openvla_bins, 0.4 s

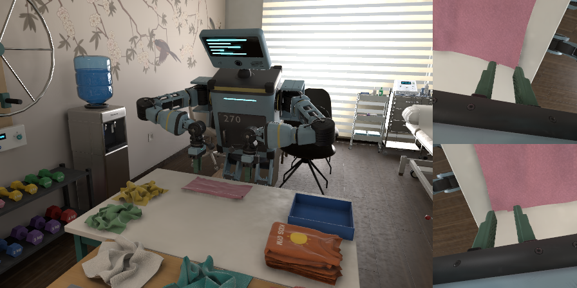R -93 126 1548, -1 96 27, -36 25 -90, 28. L 149 157 1461, -2 96 28, 34 -25 90, 28. Base. Camera 1420, 2 -96 -28

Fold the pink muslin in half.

136 147 146 128 128 128 64 136 146 147 128 128 128 65 128 128 128
